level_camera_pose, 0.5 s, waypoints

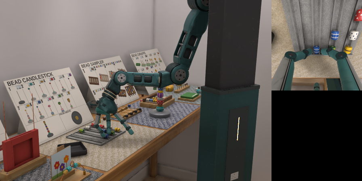R -114 528 1458, 6 100 -3, 85 -3 52, 91, tips 0 -23 152, 20 12 153, -100 58 134. Base. Camera 560, 0 23 97, 100 -1 0
R471632615506600497585497552091t500500500i500500500m500500500 B500500500

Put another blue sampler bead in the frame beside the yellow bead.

R471634614506600497585497552090t500503500i498499500
